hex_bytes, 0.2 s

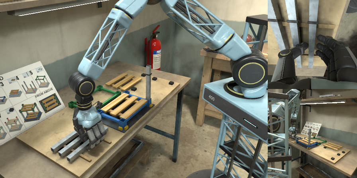R -209 667 768, -1 100 -1, 83 0 -56, 27, tips 0 -26 176, 30 24 178, 0 24 178, -30 24 178. Base. Camera 718, -1 47 88, 100 2 0

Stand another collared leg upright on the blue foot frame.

800800807800800800D5580081B7FF8007F28018007F28018007E5801800800800
